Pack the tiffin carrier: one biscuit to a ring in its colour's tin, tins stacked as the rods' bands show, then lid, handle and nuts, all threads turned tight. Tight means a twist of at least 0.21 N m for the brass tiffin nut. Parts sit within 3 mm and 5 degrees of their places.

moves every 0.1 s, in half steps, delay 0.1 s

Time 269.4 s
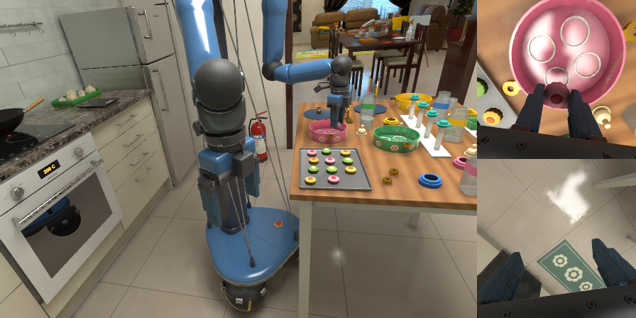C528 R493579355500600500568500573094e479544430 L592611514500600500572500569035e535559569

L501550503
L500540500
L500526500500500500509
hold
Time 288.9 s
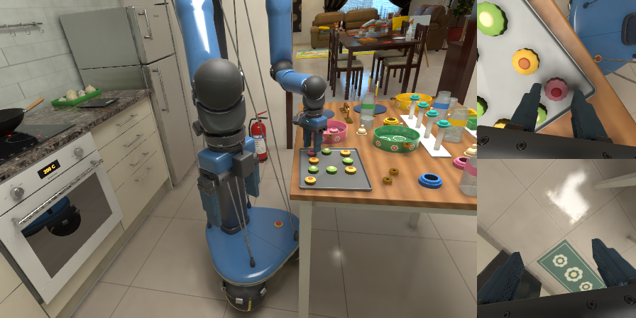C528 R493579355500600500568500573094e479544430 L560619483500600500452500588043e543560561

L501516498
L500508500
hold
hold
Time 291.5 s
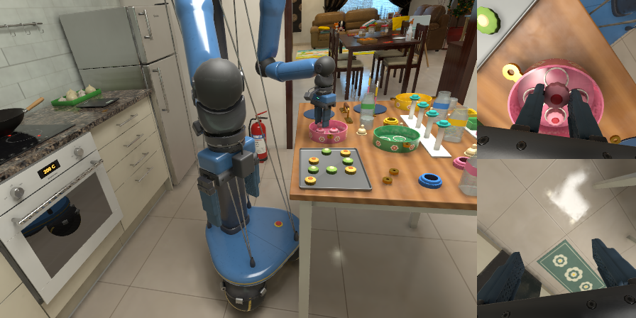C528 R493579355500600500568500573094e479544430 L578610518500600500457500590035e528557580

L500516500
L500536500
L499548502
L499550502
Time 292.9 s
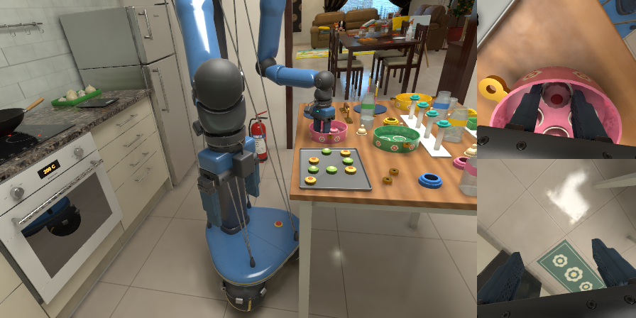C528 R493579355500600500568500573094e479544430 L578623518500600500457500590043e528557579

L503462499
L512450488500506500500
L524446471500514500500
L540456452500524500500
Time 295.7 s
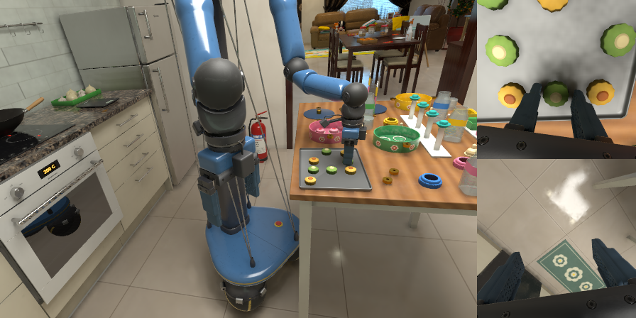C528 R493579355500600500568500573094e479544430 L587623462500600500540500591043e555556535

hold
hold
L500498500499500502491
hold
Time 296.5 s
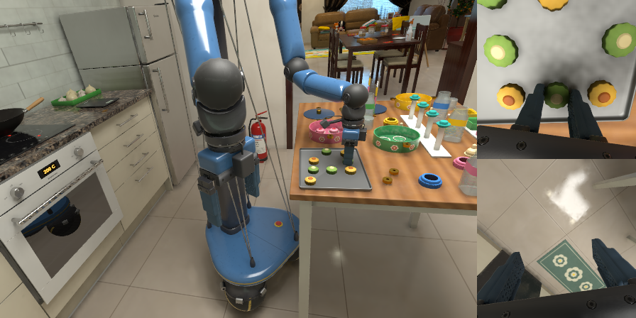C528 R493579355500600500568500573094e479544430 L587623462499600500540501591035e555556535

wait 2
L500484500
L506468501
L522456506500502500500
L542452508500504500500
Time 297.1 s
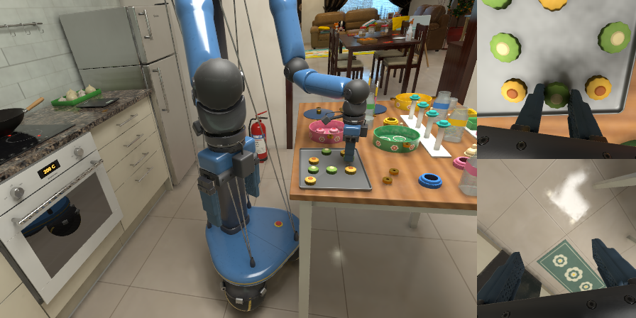C528 R493579355500600500568500573094e479544430 L588619462499600500541501591035e555556535

L569460512500506500500
L590472515501508498500
L596486516501508498500
L598494517500506500500
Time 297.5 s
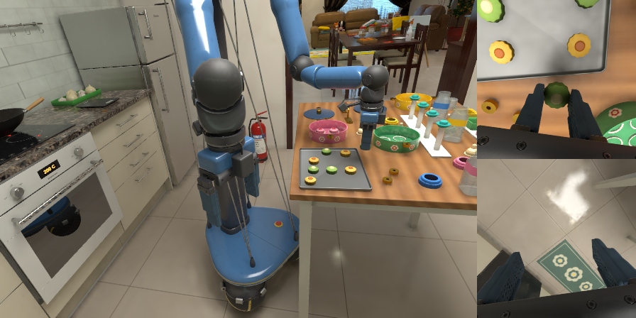C528 R493579355500600500568500573094e479544430 L604611465500600499545500589035e560554533

L597498518500506500500
L597498518501508498500
L592498516501508498500
L584498514500506500500
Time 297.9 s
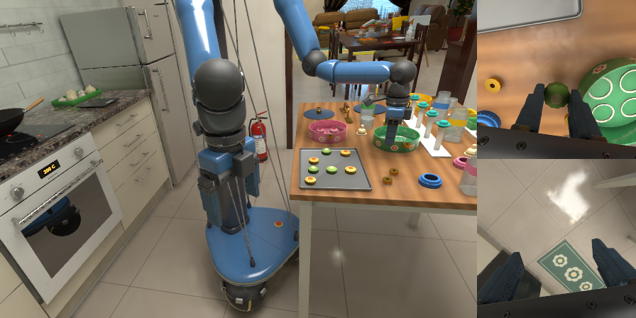C528 R493579355500600500568500573094e479544430 L626610469500600500550500586035e571550529

L563498511500504500500
L541498508
L520500505501502498500
L506498501
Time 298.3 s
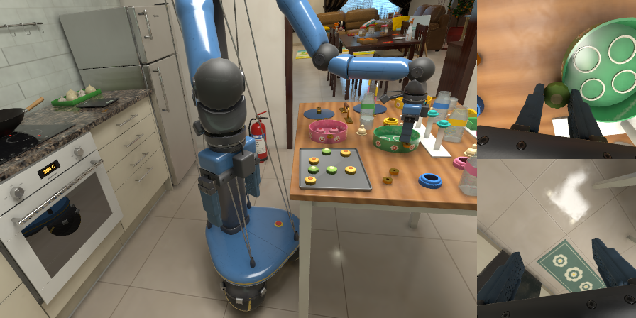C528 R493579355500600500568500573094e479544430 L639610471499600500553500585035e581544526

hold
hold
hold
hold
L509500513
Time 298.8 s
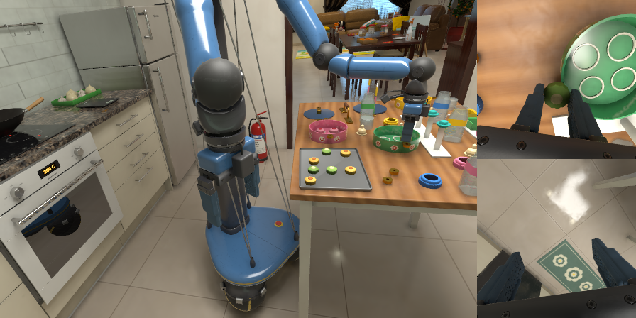C528 R493579355500600500568500573094e479544430 L639610471500600500553500585035e581544525

L520500529
L530500545
L537500554
L533498548
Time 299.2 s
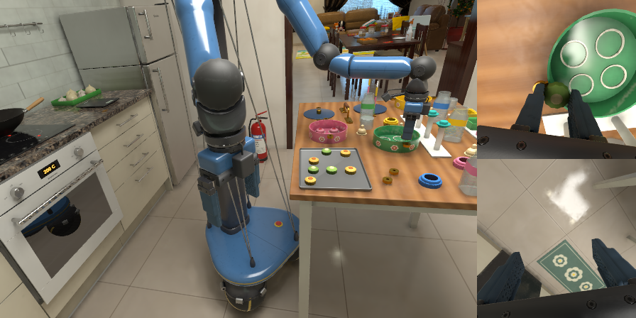C528 R493579355500600500568500573094e479544430 L643610477500600500553500585035e582545528

L524498535
L512500517
L503500503
hold
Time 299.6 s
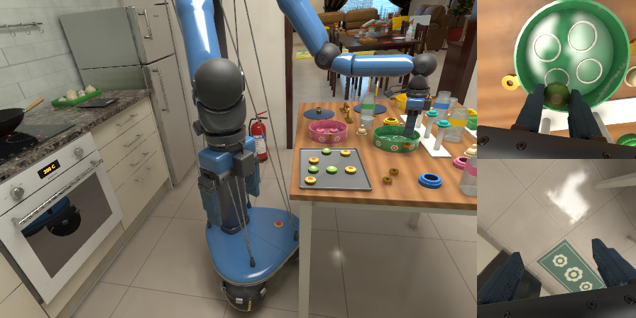C528 R493578355500600500568500573094e479544430 L648611484500600500553500585035e584545531

hold
L500516500
L501534503
L499544502
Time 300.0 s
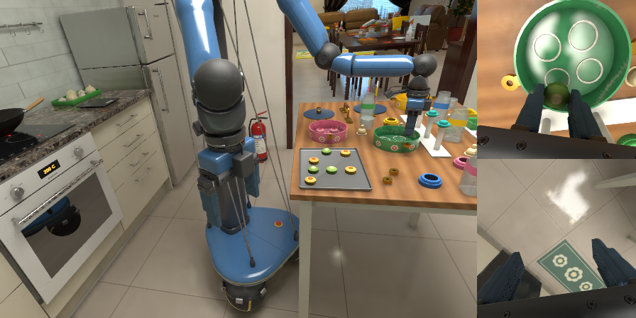C528 R493579355500600500568500573094e479544430 L648612484500600500553500585035e584545531

L500546500
L500538500
L500524500500500500509
L500510500
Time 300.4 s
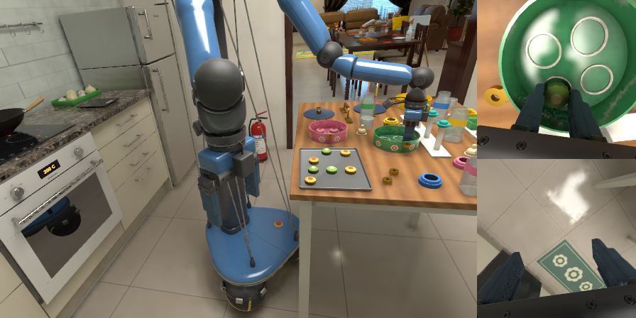C528 R493579355500600500568500573094e479544430 L648622484500600500553500585035e586543530

hold
hold
hold
hold
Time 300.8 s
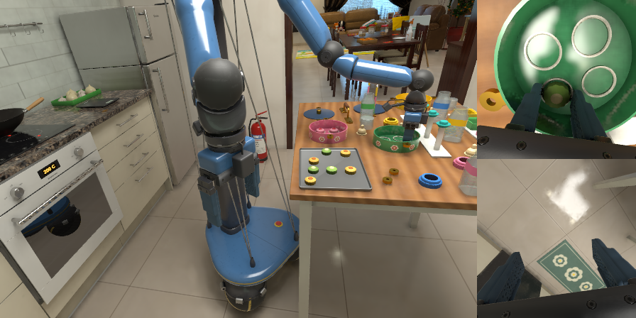C528 R493579355500600500568500573094e479544430 L649623484500600500553500585043e586543530

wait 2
L498482499
L496462498
L483444494
L465436486
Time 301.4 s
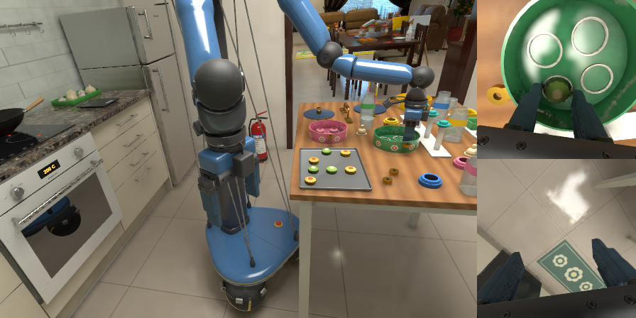C528 R493579355500600500568500573094e479544430 L648619484500600500553500585044e585544530

L439446474
L416460463
L405476458
L399488456
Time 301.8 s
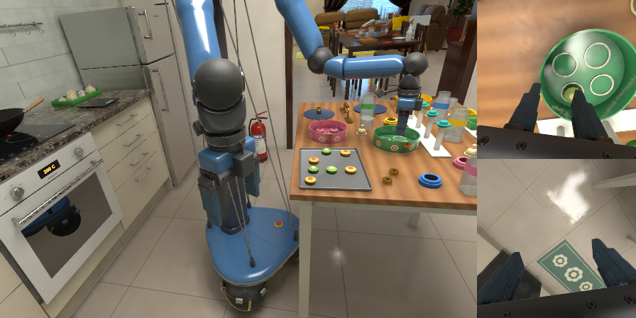C528 R493579355500600500568500573094e479544430 L636607479500600500553500585044e576549532

L398498458
L401500457
L401500457
L399500456499498502500
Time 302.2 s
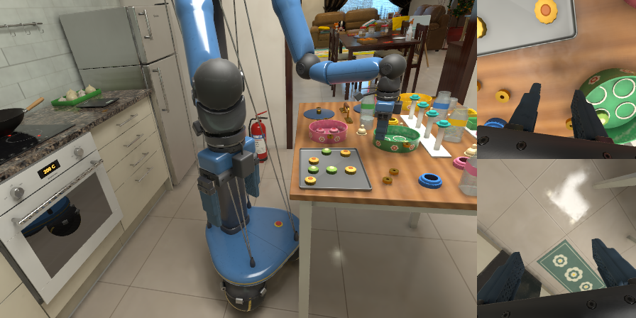C528 R493579355500600500568500573094e479544430 L614606469500600500553500585044e565553532

L399500456
L401500457
L401504457
L402512459
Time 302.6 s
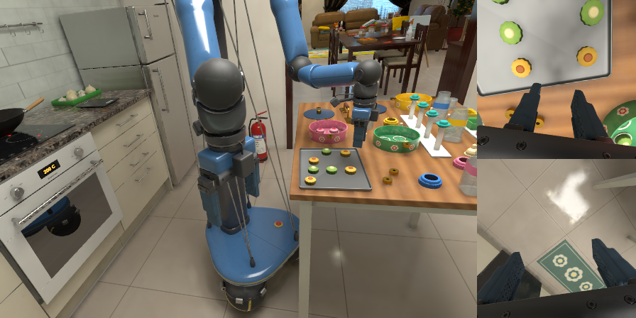C528 R493579355500600500568500573094e479544430 L591606460500600500552500585044e557554531

L411522463
L426532468
L455538479
L480536491
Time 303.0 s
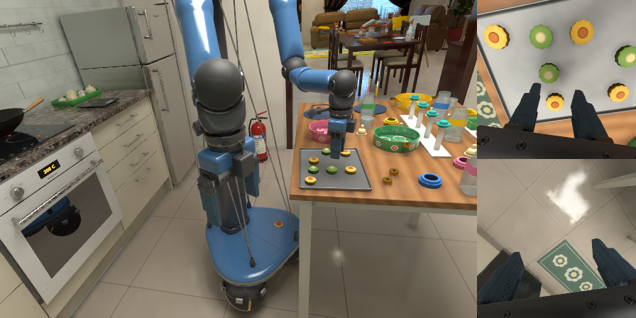C528 R493579355500600500568500573094e479544430 L571610451500600500552500585044e552554528

L495520497
L500506500
hold
hold
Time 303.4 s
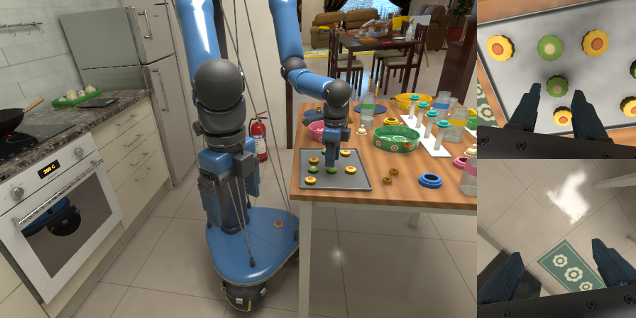C528 R493579355500600500568500573094e479544430 L569616450500600500552500585044e551554528

L502508501
L502518501
L502524501499500497500
L502526501
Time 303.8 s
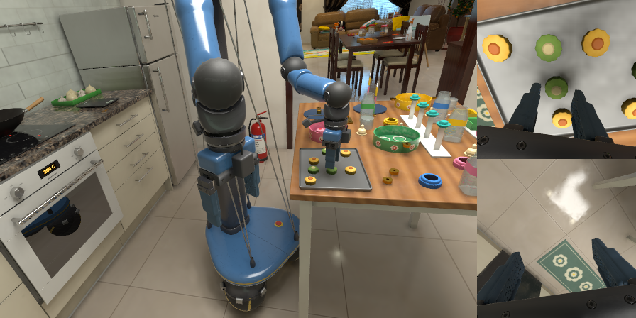C528 R493579355500600500568500573094e479544430 L569618450499600500552500585044e551554528

L501524503500500500500
L500516500
L500508500
hold
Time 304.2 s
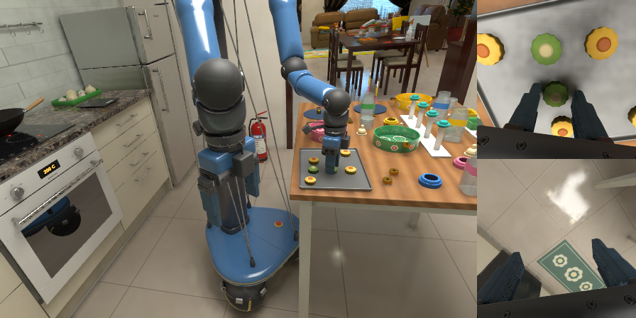C528 R493579355500600500568500573094e479544430 L569623450500600500552500585044e551553527

hold
L500498500500500500490
hold
hold
hold
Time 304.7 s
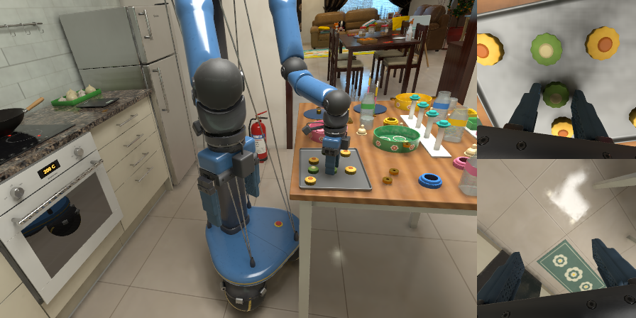C528 R493579355500600500568500573094e479544430 L569623450500600500552500585038e551553527

hold
hold
L500482500
L505464504500502500500
L522452519500506500500
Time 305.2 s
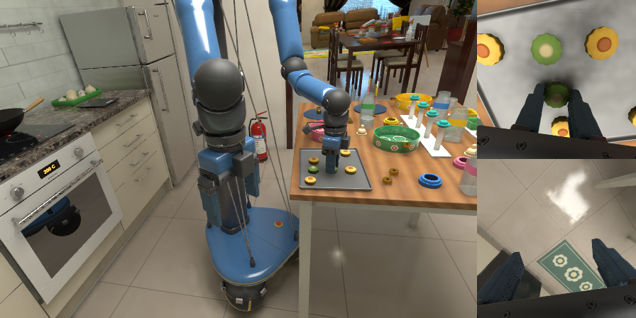C528 R493579355500600500568500573094e479544430 L569621450500600500552500585035e551554528

L544450533500512500500
L565460550500518500500
L578474560500522500500
L584486565500524500500
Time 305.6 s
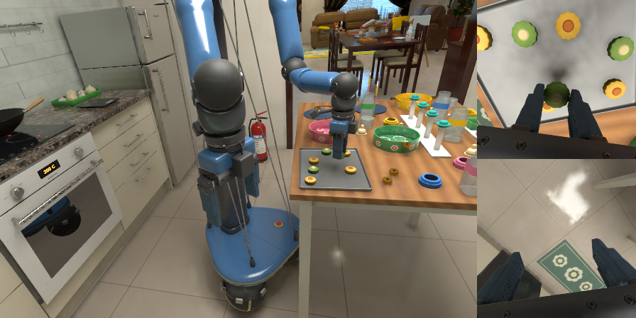C528 R493579355500600500568500573094e479544430 L578611457500600500560500580035e553555533

L586496566500524500500
L584500565501524498500
L585500563501524498500
L586500566503524499500
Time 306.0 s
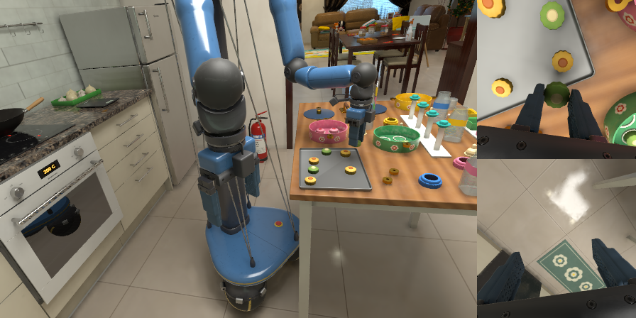C528 R493579355500600500568500573094e479544430 L597610472500600499573501568035e556557540

L586500566503524499500
L587500564500524500500
L585500563500524500500
L583498563501524498500
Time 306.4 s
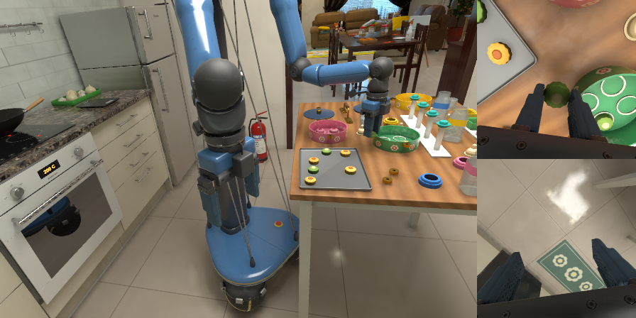C528 R493579355500600500568500573094e479544430 L617610486499600500585501553035e561557543

L576500559501522498500
L559500545501516498500
L538498528501510498500
L517498515501506498500
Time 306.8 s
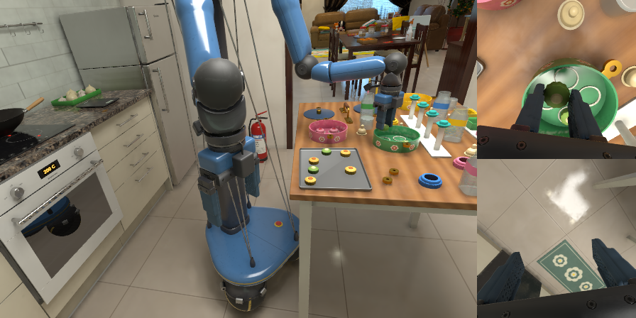C528 R493578355500600500568500573094e479544430 L633610498499600500592501539035e568555544

hold
hold
hold
hold
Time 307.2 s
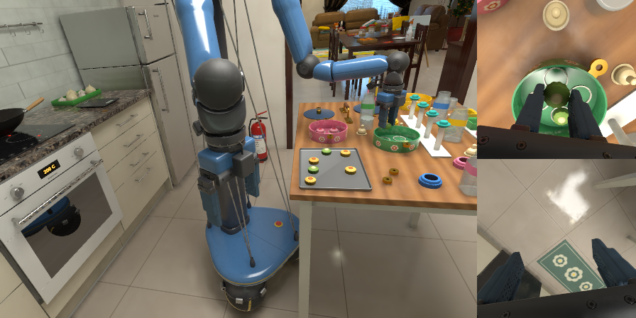C528 R493579355500600500568500573094e479544430 L635610500500600500593500536035e569555544

hold
L501518498
L501536498
L499546497
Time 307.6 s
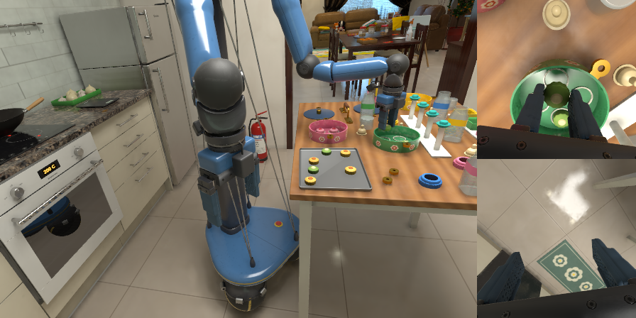C528 R493579355500600500568500573094e479544430 L635613500500600500593500537035e569555544

L498550499
L500540500
L500524500500500500509
L500510500
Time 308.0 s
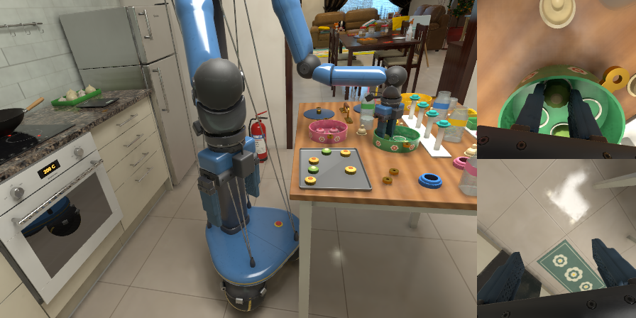C528 R493579355500600500568500573094e479544430 L635622500500600500593500537035e569555544

hold
hold
L499500502
hold
hold
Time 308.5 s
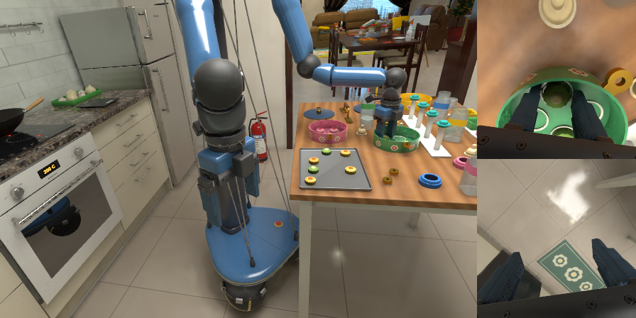C528 R493579355500600500568500573094e479544430 L635623500500600500593500536044e569555544

hold
L500482500
L497464497
L488452488500504500500
L475446478500512500500
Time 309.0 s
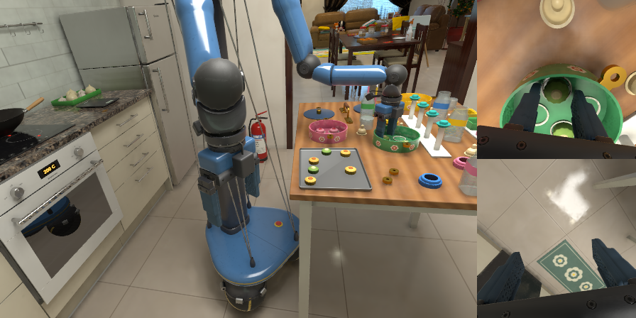C528 R493579355500600500568500573094e479544430 L635619500500600500593500536044e569555544

L456456458500520500500
L437472440499528502500
L425486433499532502500
L422494435500532500500
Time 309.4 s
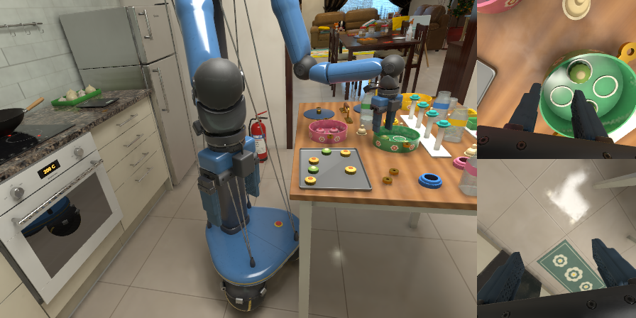C528 R493578355500600500568500573094e479544430 L626610491500600500597500522044e565556542

L419498447500532500500
L414500463499534502500
L407500482499534502500
L403500495500534500500
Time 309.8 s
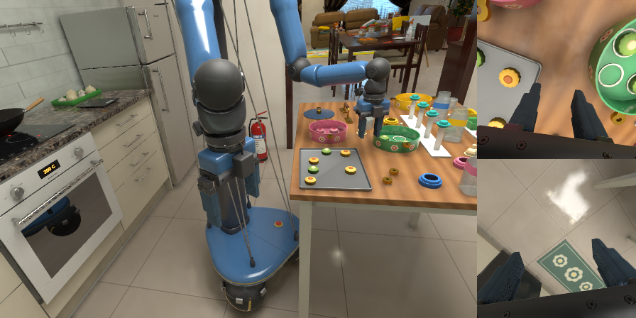C528 R493579355500600500568500573094e479544430 L607609479500600500600500497044e558557542

L401502509500534500500
L401504518499532502500
L411512521499528502500
L424520518500524500500
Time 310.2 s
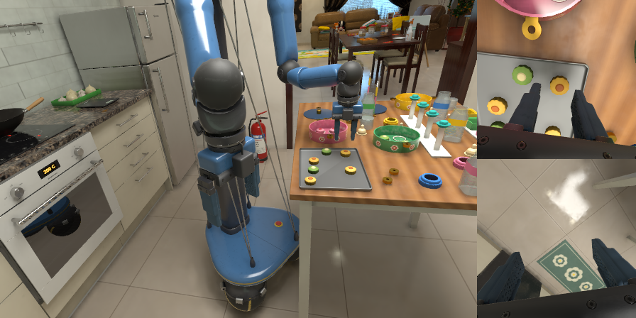C528 R493579355500600500568500573094e479544430 L586609480500600500596500471044e549559551

L453526511500516500500
L480528506
L493518501499502502500
hold
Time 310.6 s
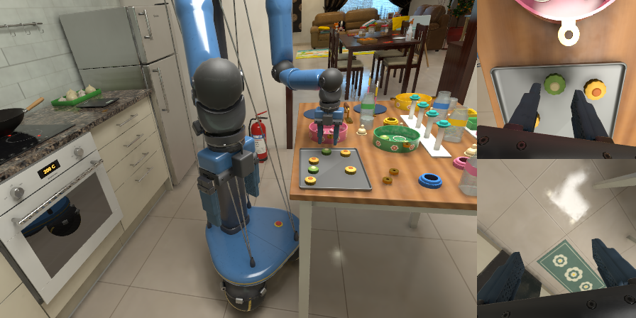C528 R493578355500600500568500573094e479544430 L574615483501600500591499460044e545560557

hold
L500500500
L500502500
L500508500
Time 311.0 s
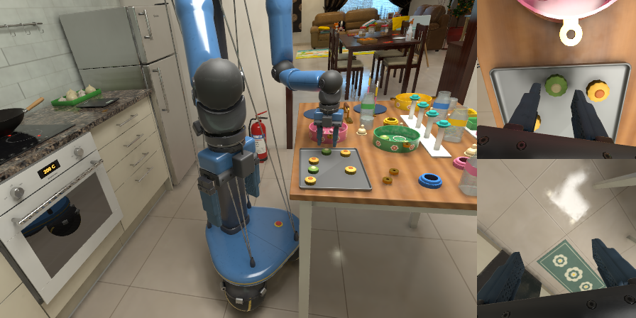C528 R493579355500600500568500573094e479544430 L574616483500600500591500459044e545560557

L500518500502498501500
L499526502
L500526500
L500522500
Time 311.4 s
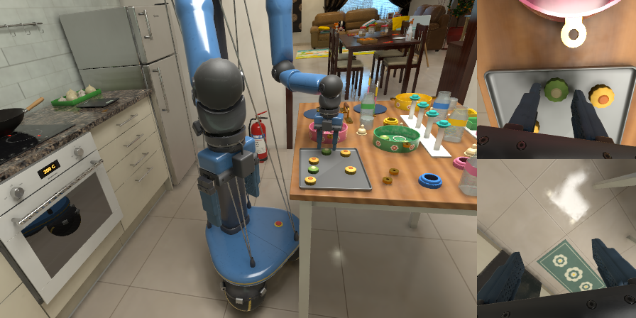C528 R493579355500600500568500573094e479544430 L574620483500600501592501460044e545560557

L500516500
L499508502
hold
L500500500
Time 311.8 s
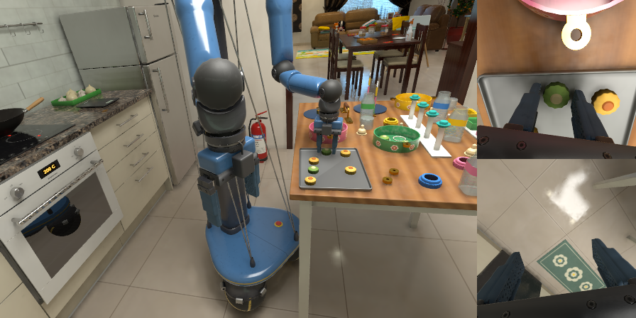C528 R493579355500600500568500573094e479544430 L574623483500600501592500460044e545560557

L500500500500500500490
hold
hold
hold
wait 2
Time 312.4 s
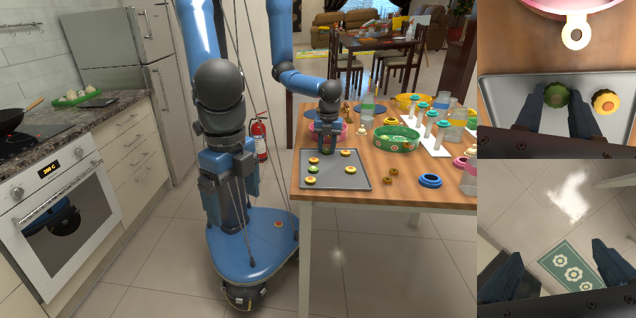C528 R493579355500600500568500573094e479544430 L574623483500600501592500460035e545560557

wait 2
L502484501
L506466501
L524454505500502500500
L546450510500504500500
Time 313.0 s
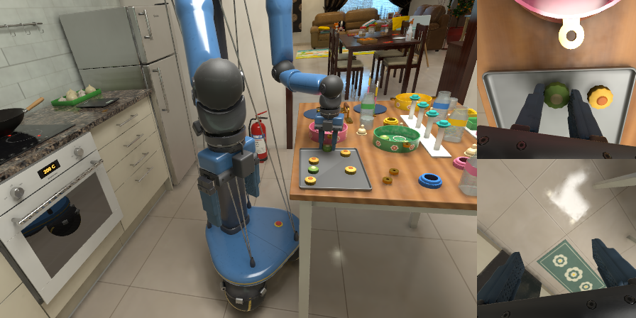C528 R493579355500600500568500573094e479544430 L575618483500600500592500460035e545560557

L572460516500504500500
L590474519500504500500
L598486521500506500500
L600494522500506500500
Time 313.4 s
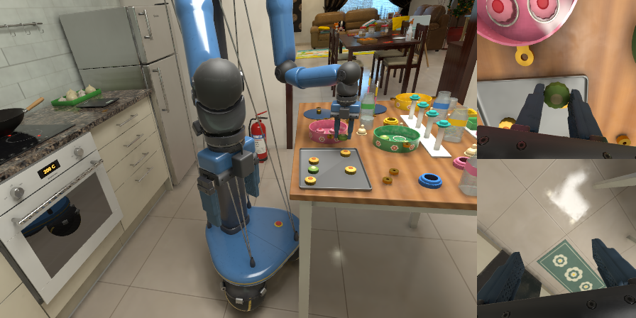C528 R493579355500600500568500573094e479544430 L592611487499600500590501457035e548560554

L600498522501504498500
L600498522501504498500
L600500522501506498500
L601500520501506498500
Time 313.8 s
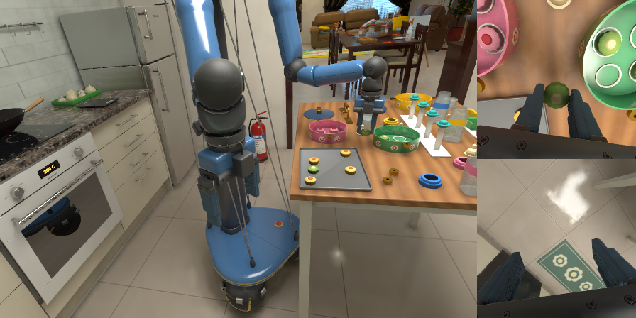C528 R493579355500600500568500573094e479544430 L614610491499600500588501453035e556558548

L601500520501506498500
L600500522500506500500
L594500521500504500500
L586498518499504497500
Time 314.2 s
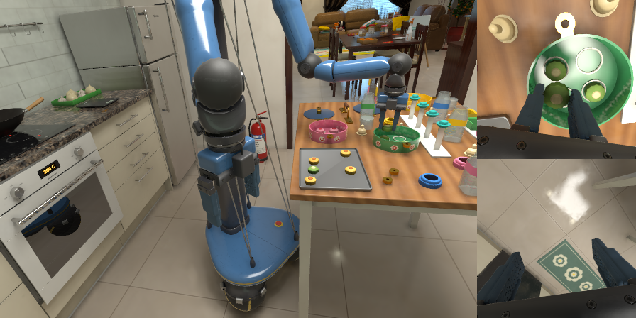C528 R493579355500600500568500573094e479544430 L637610496499600500586501449035e570554542

L566498515
L541498510501502498500
L520498505
hold
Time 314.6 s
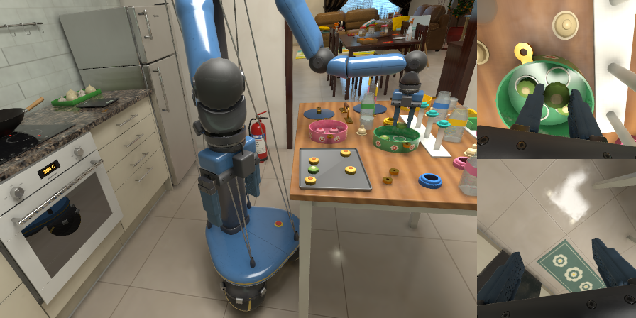C528 R493579355500600500568500573094e479544430 L650610499499600500585501447035e580549539

hold
hold
L498518499
L498536499
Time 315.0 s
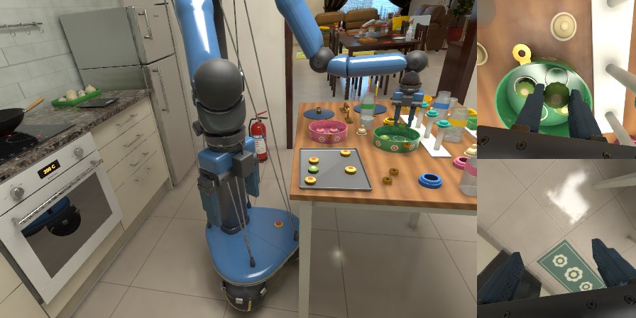C528 R493579355500600500568500573094e479544430 L650611499500600500585500447035e581549539

L498546499
L498548499
L497538501
L499524502500500500508
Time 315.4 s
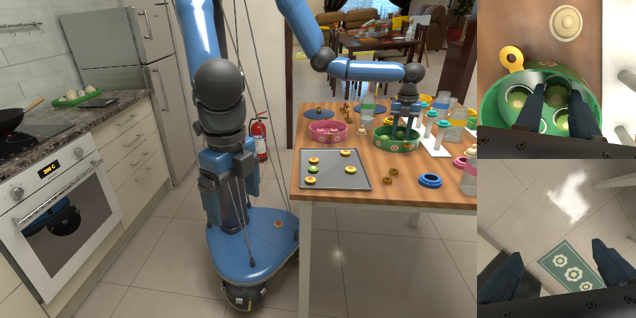C528 R493579355500600500568500573094e479544430 L649621499500600500585500447035e581549538

L500512500
hold
hold
hold
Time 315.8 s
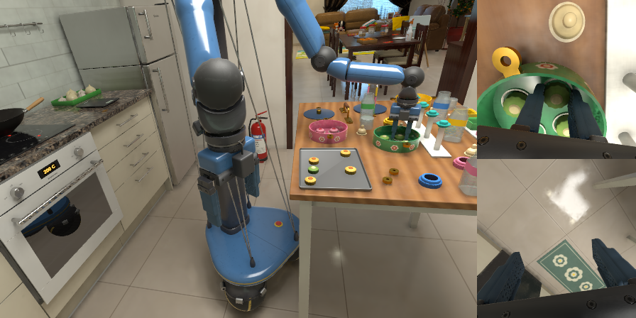C528 R493579355500600500568500573094e479544430 L649623499500600500585500447040e582548538

hold
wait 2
L499482502
L496466498
L482454492
